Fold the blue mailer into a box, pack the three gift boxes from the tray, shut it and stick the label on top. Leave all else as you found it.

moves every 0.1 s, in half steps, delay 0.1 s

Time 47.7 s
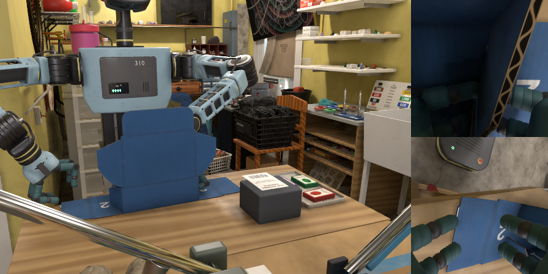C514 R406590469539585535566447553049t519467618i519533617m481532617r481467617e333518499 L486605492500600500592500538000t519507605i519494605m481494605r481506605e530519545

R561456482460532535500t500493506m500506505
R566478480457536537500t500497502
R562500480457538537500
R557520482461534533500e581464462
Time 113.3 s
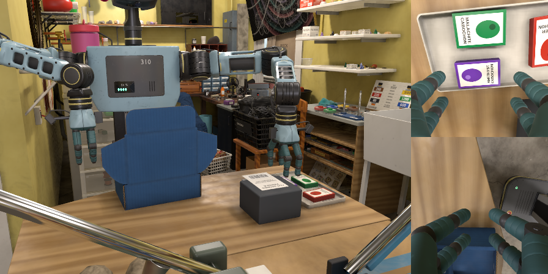C514 R417572482503600493463508592021t519482631i519519631m481519631r481481631e344496503 L558586503500600500527500404083t519549631i519450631m481450631r481550631e561511576

L503522503500490500500
L506540507500484500500
L506546507500484500500
L502544505
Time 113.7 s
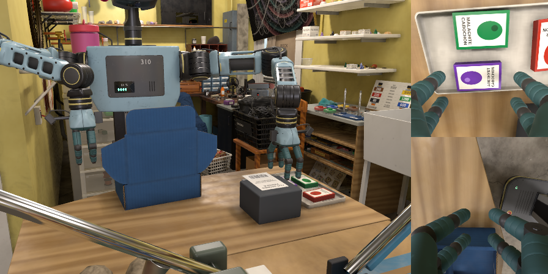C514 R417572481503600493463508592022t519481631i519519631m481519632r481481631e344496503 L559589503500600500531500405083t519549631i519450631m481450631r481550631e561511576

L500540504
L498536504
hold
L497510501
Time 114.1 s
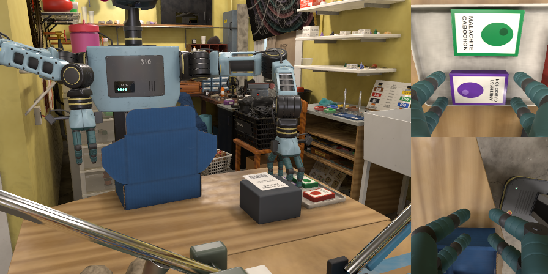C514 R417572481503600493463508592022t519481631i519519631m481519632r481481631e344496503 L559598503500600500535500406083t519549631i519450631m481450631r481550631e561513574

L497502501
Lt500496500i500504500m500504500r500494500
hold
Lt500496500m500504500
